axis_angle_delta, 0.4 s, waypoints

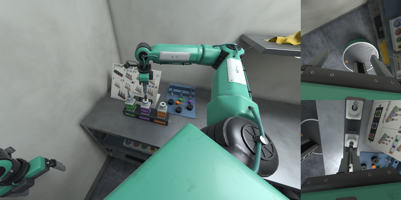R 496 -326 261, -1 0 -100, 76 -65 0, 9. L 437 232 119, 0 0 -100, 0 -100 0, 110. Base. Head -40 44. Camera 118 -52 631, 55 -46 -70, -64 -77 0

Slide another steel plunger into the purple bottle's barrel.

right position: 0.2 -0.1 -1.6; rotation: 0.59 -0.81 0.02 1.0; gripper: 0.0
left position: 0.0 0.0 0.0
base: 0.0 0.0 0.0
